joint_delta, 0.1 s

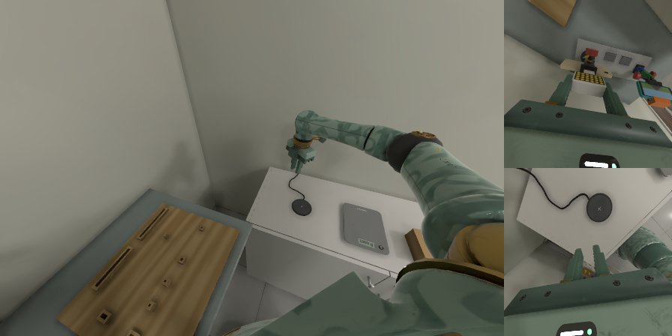R joints 74 55 -80 73 111 -98 132, 509 -421 1050, 1 0 -100, -100 -9 -1, 20. L joints 95 91 -101 97 116 -99 -77, 344 564 1111, 1 5 -100, -91 41 1, 55. Torso joints 481. Base. Camera 103 -34 1525, 68 -31 -67, -41 -91 0

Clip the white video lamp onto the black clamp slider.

L497496498497499500501490 B500500500
